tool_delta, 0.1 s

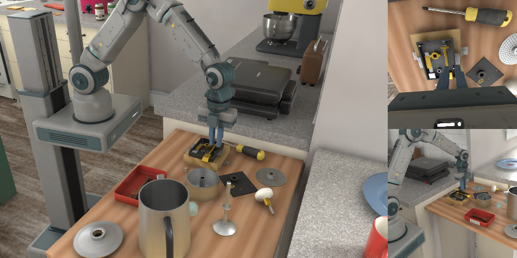R 84 569 930, 0 100 0, 90 0 -43, 13. Base. Camera 1493, 1 49 87, 100 -3 0

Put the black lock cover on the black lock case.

R475538497500500503500 B500500500
